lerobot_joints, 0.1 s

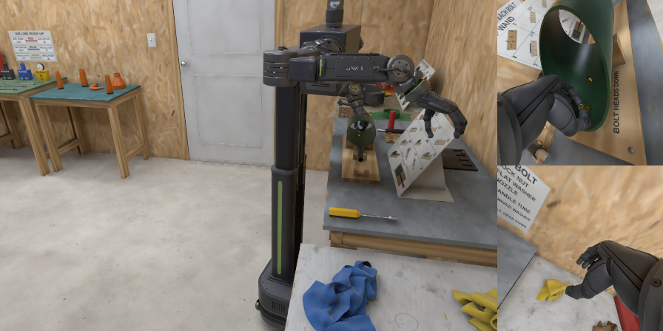R joints 70 101 -69 119 73 -43 28, 460 -437 1252, 21 0 -98, 98 1 21, 45, tips 12 11 105, 18 67 105, 3 68 105, -11 68 102, -23 70 92. L joints -60 11 38 123 77 -63 -79, 132 346 944, 0 0 -100, -77 64 0, 4, tips 16 -27 90, 16 -48 91, 6 -38 52, -9 -36 47, -18 -35 42. Torso joints 926. Base. Camera 409 -1439 1595, -41 80 -43, 90 44 -3
{"right_j1.pos": 69.5, "right_j2.pos": 101.1, "right_j3.pos": -68.8, "right_j4.pos": 119.3, "right_j5.pos": 73.1, "right_j6.pos": -43.4, "right_j7.pos": 27.8, "right_grip.pos": 55, "right_thumb_x.pos": 12.4, "right_thumb_y.pos": 10.6, "right_thumb_z.pos": 104.7, "right_index_x.pos": 17.7, "right_index_y.pos": 67.5, "right_index_z.pos": 105.5, "right_middle_x.pos": 3.0, "right_middle_y.pos": 68.2, "right_middle_z.pos": 105.3, "right_ring_x.pos": -10.6, "right_ring_y.pos": 68.5, "right_ring_z.pos": 102.3, "right_little_x.pos": -23.4, "right_little_y.pos": 69.7, "right_little_z.pos": 91.7, "left_j1.pos": -60.1, "left_j2.pos": 10.7, "left_j3.pos": 38.0, "left_j4.pos": 122.7, "left_j5.pos": 77.0, "left_j6.pos": -62.6, "left_j7.pos": -79.1, "left_grip.pos": 5, "left_thumb_x.pos": 15.6, "left_thumb_y.pos": -26.6, "left_thumb_z.pos": 90.4, "left_index_x.pos": 15.6, "left_index_y.pos": -48.0, "left_index_z.pos": 91.3, "left_middle_x.pos": 5.6, "left_middle_y.pos": -38.0, "left_middle_z.pos": 52.4, "left_ring_x.pos": -8.7, "left_ring_y.pos": -36.4, "left_ring_z.pos": 47.0, "left_little_x.pos": -18.4, "left_little_y.pos": -34.7, "left_little_z.pos": 42.5, "t1.pos": 926.2, "forward.pos": 0.0, "left.pos": 0.0, "turn_left.pos": 0.0}

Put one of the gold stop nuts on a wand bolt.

{"right_j1.pos": 69.5, "right_j2.pos": 101.0, "right_j3.pos": -68.8, "right_j4.pos": 119.4, "right_j5.pos": 73.0, "right_j6.pos": -43.5, "right_j7.pos": 27.9, "right_grip.pos": 55, "right_thumb_x.pos": 12.4, "right_thumb_y.pos": 10.7, "right_thumb_z.pos": 104.7, "right_index_x.pos": 17.7, "right_index_y.pos": 67.4, "right_index_z.pos": 105.5, "right_middle_x.pos": 3.0, "right_middle_y.pos": 68.0, "right_middle_z.pos": 105.3, "right_ring_x.pos": -10.6, "right_ring_y.pos": 68.3, "right_ring_z.pos": 102.3, "right_little_x.pos": -23.4, "right_little_y.pos": 69.8, "right_little_z.pos": 91.7, "left_j1.pos": -60.0, "left_j2.pos": 16.3, "left_j3.pos": 36.3, "left_j4.pos": 121.3, "left_j5.pos": 79.1, "left_j6.pos": -66.3, "left_j7.pos": -86.0, "left_grip.pos": 0, "left_thumb_x.pos": 15.7, "left_thumb_y.pos": -37.5, "left_thumb_z.pos": 85.5, "left_index_x.pos": 17.7, "left_index_y.pos": -38.0, "left_index_z.pos": 86.2, "left_middle_x.pos": 5.6, "left_middle_y.pos": -38.1, "left_middle_z.pos": 52.3, "left_ring_x.pos": -8.9, "left_ring_y.pos": -35.8, "left_ring_z.pos": 46.9, "left_little_x.pos": -18.0, "left_little_y.pos": -34.7, "left_little_z.pos": 42.4, "t1.pos": 926.1, "forward.pos": 0.0, "left.pos": 0.0, "turn_left.pos": 0.0}
